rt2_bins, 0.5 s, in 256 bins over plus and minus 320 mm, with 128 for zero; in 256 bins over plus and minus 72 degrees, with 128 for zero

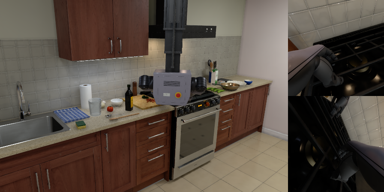R 759 -94 930, 39 -24 -89, 66 75 8, 42, tips 16 19 124, 23 73 125, 5 78 125, -14 80 121, -33 70 109. L 796 149 935, 34 -23 -91, -68 -73 -6, 46, tips 14 -15 124, 23 -78 125, 5 -73 125, -13 -71 122, -37 -88 109. Base. Camera -1765 -31 1660, 95 14 -28, 14 -99 0

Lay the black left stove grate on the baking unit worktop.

0 128 128 164 128 128 128 209 128 128 128 128 128 128 128 128 128 128 129 128 128 128 128 127 128 165 128 128 128 183 128 128 128 128 128 128 128 128 128 128 129 128 128 128 128 128 128 128
